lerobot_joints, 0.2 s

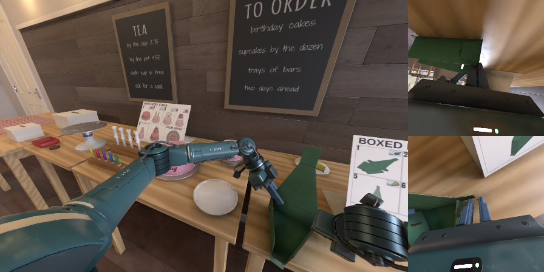R joints 100 35 -108 118 -125 78 100, 490 -125 34, 57 -9 -82, -16 -99 -1, 14. L joints 82 29 -84 75 -60 65 -59, 529 12 55, -10 -69 -72, 99 -13 -1, 2. Torso joints 246. Base. Head 32 23. Camera 108 49 430, 78 49 -39, 53 -85 0
{"right_j1.pos": 100.0, "right_j2.pos": 34.9, "right_j3.pos": -108.3, "right_j4.pos": 118.4, "right_j5.pos": -124.7, "right_j6.pos": 78.4, "right_j7.pos": 100.0, "right_grip.pos": 13, "left_j1.pos": 81.9, "left_j2.pos": 28.5, "left_j3.pos": -83.7, "left_j4.pos": 75.5, "left_j5.pos": -60.2, "left_j6.pos": 64.8, "left_j7.pos": -59.4, "left_grip.pos": 2, "t1.pos": 245.8, "forward.pos": 0.0, "left.pos": 0.0, "turn_left.pos": 0.0, "pan.pos": 31.8, "tilt.pos": 22.9}

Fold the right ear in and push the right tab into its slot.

{"right_j1.pos": 101.9, "right_j2.pos": 43.7, "right_j3.pos": -111.2, "right_j4.pos": 123.0, "right_j5.pos": -126.0, "right_j6.pos": 65.6, "right_j7.pos": 82.8, "right_grip.pos": 7, "left_j1.pos": 81.8, "left_j2.pos": 28.5, "left_j3.pos": -83.7, "left_j4.pos": 75.4, "left_j5.pos": -60.3, "left_j6.pos": 64.7, "left_j7.pos": -59.5, "left_grip.pos": 4, "t1.pos": 246.8, "forward.pos": 0.0, "left.pos": -0.2, "turn_left.pos": 0.0, "pan.pos": 31.8, "tilt.pos": 22.9}
